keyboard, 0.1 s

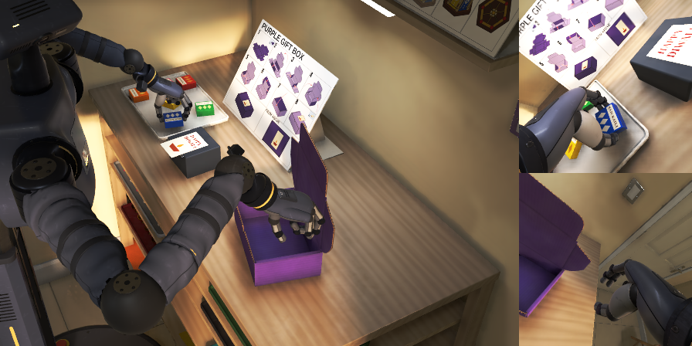R 74 924 977, 10 99 3, 97 -10 22, 39, tips 15 20 124, 24 73 125, 6 74 125, -10 40 66, -22 39 60. L -261 1130 1710, 0 100 0, -97 0 -23, 51, tips 15 -13 124, 24 -79 125, 6 -79 125, -10 -41 58, -21 -40 53. Base. Camera 1178, 0 62 79, 100 0 0

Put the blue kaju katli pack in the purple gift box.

R> x1 L> d2 r22 s3 x15
